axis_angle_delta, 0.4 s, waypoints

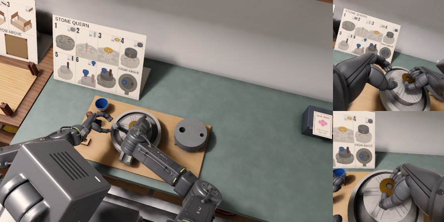R 539 55 109, 23 49 -84, 90 -43 0, 28, tips 14 12 91, 14 66 92, 5 38 53, -9 36 47, -18 35 42. L 492 132 160, 34 -75 -57, -91 -42 1, 34, tips 13 -16 105, 20 -62 106, 5 -62 105, -8 -33 55, -18 -33 50. Base. Camera -14 -215 1219, 50 13 -85, 28 -96 2

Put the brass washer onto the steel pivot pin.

right position: 0.0 -0.1 -1.1; rotation: -0.68 0.72 0.14 0.2; gripper: 1.2; thumb: 0.0 1.0 -0.2; index: 0.1 -1.1 -0.3; middle: 0.0 0.0 0.0; ring: 0.0 -0.1 0.0; little: 0.0 0.0 0.0
left position: 0.0 0.0 0.0; gripper: 3.4; thumb: 0.0 0.0 0.0; index: 0.0 0.0 0.0; middle: 0.0 0.1 0.0; ring: 0.0 0.0 0.0; little: 0.0 0.0 0.0
base: 0.0 0.0 0.0
